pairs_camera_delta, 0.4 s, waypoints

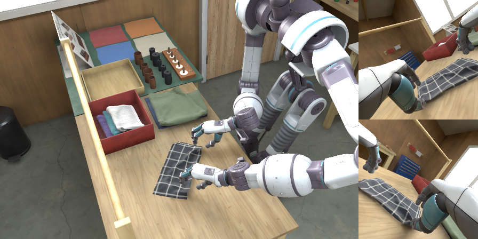R 108 108 1500, -37 62 69, -92 -36 -17, 42, tips 21 26 153, 30 89 155, 6 89 154. L 58 267 1343, -35 56 75, 89 44 8, 42, tips 21 -27 154, 29 -89 154, 6 -89 155. Base. Camera 1221, -4 -71 -71

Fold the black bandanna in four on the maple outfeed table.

R: position x=-15 y=-8 z=-7 rotation rx=-0.6 ry=+0.0 rz=-3.2 grip=+1 thumb thumb_x=+0 thumb_y=+0 thumb_z=+0 index index_x=+0 index_y=+0 index_z=+0 middle middle_x=+0 middle_y=-1 middle_z=+0 | L: position x=+0 y=-9 z=-6 rotation rx=-0.7 ry=+0.3 rz=-2.7 grip=-1 thumb thumb_x=+0 thumb_y=+0 thumb_z=+0 index index_x=+0 index_y=-1 index_z=+0 middle middle_x=+0 middle_y=+0 middle_z=+0 | base forward=+0 left=+0 turn_left=+0.0
